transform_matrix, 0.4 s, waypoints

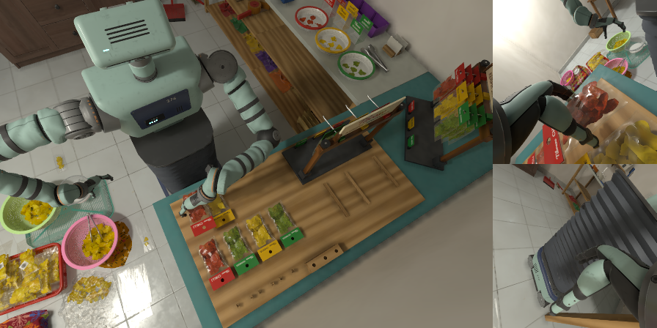R 63 -379 695, 1 0 -100, -50 87 -1, 81, tips 13 -10 103, 18 89 104, 3 90 105. L 398 -61 862, 3 -3 -100, 6 100 -3, 78, tips 13 7 104, 18 -84 105, 3 -82 106. Base. Camera 663 -43 1749, -33 24 -91, 51 86 4
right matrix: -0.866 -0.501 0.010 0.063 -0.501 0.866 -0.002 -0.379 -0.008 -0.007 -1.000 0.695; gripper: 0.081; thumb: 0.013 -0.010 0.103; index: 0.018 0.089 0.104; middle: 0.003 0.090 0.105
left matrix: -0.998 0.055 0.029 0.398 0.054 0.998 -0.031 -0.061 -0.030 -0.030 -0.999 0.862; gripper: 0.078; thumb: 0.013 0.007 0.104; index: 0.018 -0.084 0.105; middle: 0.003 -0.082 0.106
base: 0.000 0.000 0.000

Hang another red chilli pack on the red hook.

right matrix: -0.865 -0.501 0.010 0.063 -0.501 0.866 -0.003 -0.379 -0.008 -0.008 -1.000 0.695
left matrix: -0.974 0.154 0.165 0.407 0.131 0.981 -0.144 0.067 -0.184 -0.119 -0.976 0.928; gripper: 0.063; thumb: 0.013 0.001 0.106; index: 0.018 -0.081 0.106; middle: 0.003 -0.081 0.106
